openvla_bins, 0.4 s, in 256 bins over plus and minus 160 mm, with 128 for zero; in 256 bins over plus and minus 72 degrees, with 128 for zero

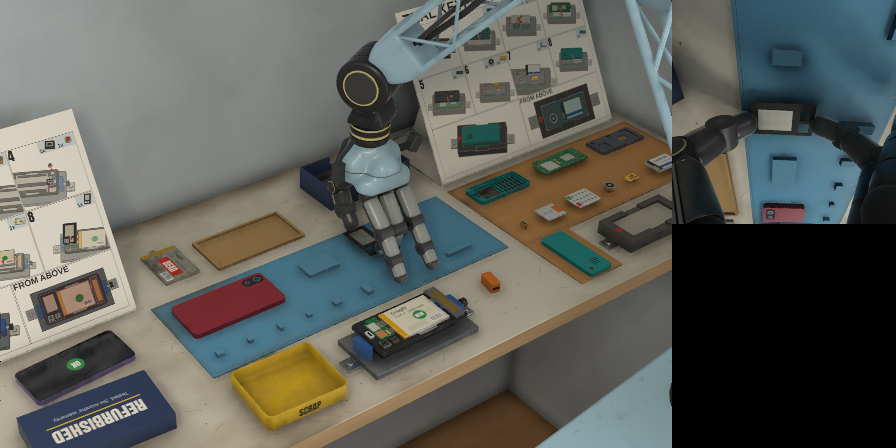R 48 18 1758, -1 83 56, 59 46 -67, 57, tips 0 -41 165, 30 121 160, 0 39 167, -30 121 160. Camera 1872, 1 -83 -56

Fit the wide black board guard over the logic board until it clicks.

128 128 128 128 128 128 86 128 128 128 128 122 132 128 128 128 128 124 131
